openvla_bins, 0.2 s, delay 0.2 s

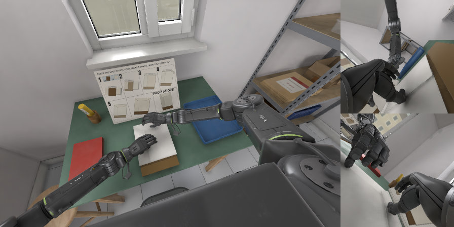R -123 63 686, -68 37 63, -73 -34 -59, 36, tips 14 17 104, 18 65 105, 3 66 105, -10 66 102, -23 68 92. L -92 155 623, 47 1 88, -66 67 34, 36, tips 12 -17 100, 18 -65 105, 3 -66 105, -11 -66 102, -23 -68 92. Base. Camera 633, 0 -60 -80

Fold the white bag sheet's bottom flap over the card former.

128 128 128 128 128 128 160 128 130 128 128 128 128 128 128 128 128 128 128 128 128 128 128 128 128 128 128 128 161 128 128 128 128 128 128 128 128 128 128 128 128 128 128 128 128 128 128
